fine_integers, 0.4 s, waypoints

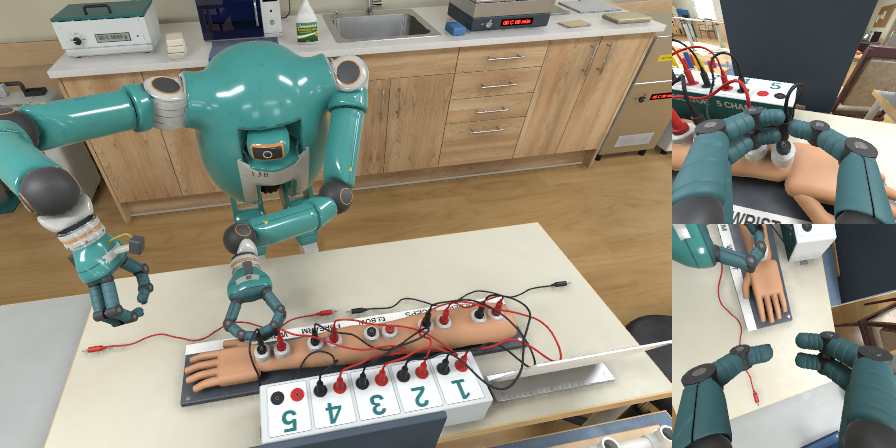R 583 -318 216, 31 24 -92, 92 -32 23, 21, tips 0 -20 129, 12 19 131, -12 19 130. L 636 -136 114, 98 -1 -22, 0 -100 2, 4, tips 0 12 130, 12 -7 131, -12 -10 131. Base. Camera 1084 -121 780, -71 22 -67, 31 95 -1
58336,-31848,21576,-24640,-18310,-6252,2142,0,-1962,12950,1152,1916,13055,-1152,1865,13033,63632,-13558,11399,24381,223,19494,399,0,1242,13011,1152,-717,13082,-1151,-1018,13143,0,0,0

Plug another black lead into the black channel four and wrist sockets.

58325,-31850,21637,-24638,-18308,-6252,2129,0,-1954,12952,1151,1977,13038,-1152,1855,13041,63690,-13579,10092,24376,212,19477,0,0,-56,12111,1152,268,12472,-1152,178,12442,12,21,0
